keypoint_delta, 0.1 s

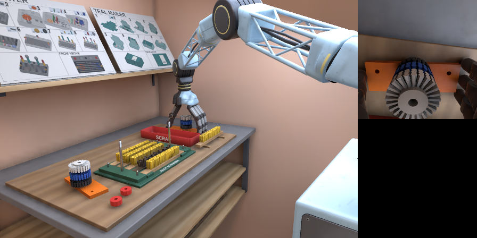R 27 343 1241, 3 100 1, 88 -2 -47, 152, tips 0 -97 174, 30 81 178, 0 81 178, -30 80 178. Camera 376, -1 24 97, 100 2 0

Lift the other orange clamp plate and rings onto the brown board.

R500499500500500500500500501t500500499i500501500m500501500r500502500
